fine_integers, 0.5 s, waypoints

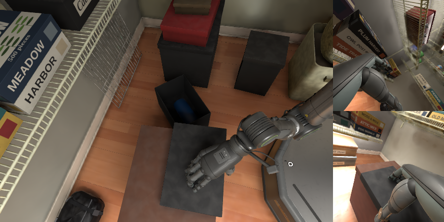R 521 -222 416, 16 13 -98, 99 -4 16, 114, tips 18 -12 147, 25 119 150, 6 125 149, -15 125 144, -33 123 122. L 423 334 570, 62 -77 12, -78 -63 1, 114, tips 18 13 147, 25 -124 148, 5 -125 149, -15 -125 145, -33 -123 122. Camera 638 -150 1138, -10 -46 -88, -91 40 -10
52060,-22172,41587,22284,21572,3208,11420,1767,-1248,14703,2507,11925,14987,564,12462,14853,-1492,12517,14440,-3298,12313,12225,42322,33412,56993,15744,-7449,17657,11420,1791,1262,14701,2508,-12410,14842,474,-12450,14910,-1494,-12528,14466,-3343,-12297,12238

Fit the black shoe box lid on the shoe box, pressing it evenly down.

55021,-24166,41269,22347,21645,3099,11420,1750,-1193,14717,2542,12393,14825,385,12455,14950,-1488,12469,14436,-3298,12335,12234,42362,33350,56970,15760,-7475,17647,11420,1790,1258,14702,2509,-12409,14842,474,-12449,14910,-1494,-12527,14466,-3343,-12296,12238
